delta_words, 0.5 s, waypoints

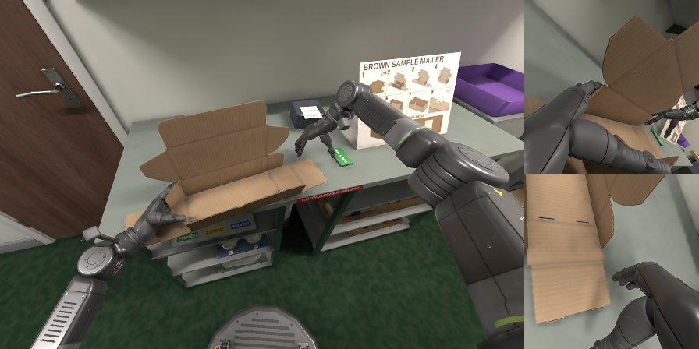R 185 475 512, 20 98 -10, -93 22 31, 96, tips 15 -12 123, 21 105 125, 4 106 125, -12 106 122, -28 104 102. L -202 463 297, 97 3 24, 24 2 -97, 96, tips 57 17 115, 26 -133 107, 4 -140 111, -15 -137 104, -31 -125 83. Base. Head 3 45. Camera 1358, 0 75 66, 100 0 0

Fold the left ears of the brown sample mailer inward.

R right 14 down 17 near 29 tipaway 1 tipright 2t500500501i500501500m500500500r500501500l500500500 L down 7 near 1 tipnear 1 tipright 2t498498501i499505504m500499499r500500500l500500500 B500500500
